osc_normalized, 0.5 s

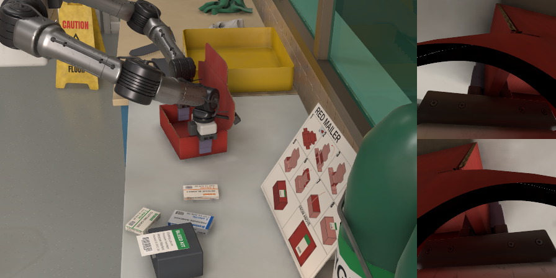R 545 -196 829, 0 0 -100, 24 -97 0, 14. L 488 27 827, 0 0 -100, 24 -97 0, 9. Camera 413 -1868 1827, 8 86 -50, 100 -8 1

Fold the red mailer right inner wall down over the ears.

[0.002, 0.001, -0.078, 0.000, 0.003, -0.005, 0.68, -0.002, 0.000, 0.000, 0.000, 0.000, 0.000, 0.82]
